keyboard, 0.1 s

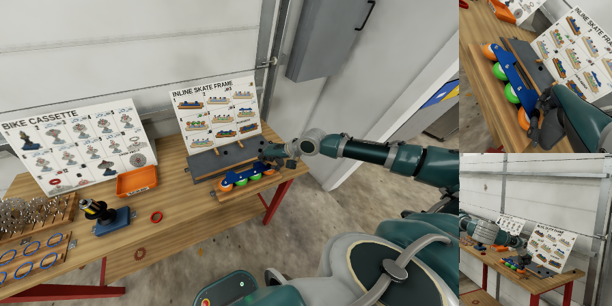R 167 528 397, 1 100 0, -79 1 61, 6, tips 17 32 106, 19 62 108, 6 44 63, -10 41 56, -22 41 51. Base. Head -23 48. Camera 575, 0 74 67, 100 0 0

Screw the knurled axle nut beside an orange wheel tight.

> e6 x6
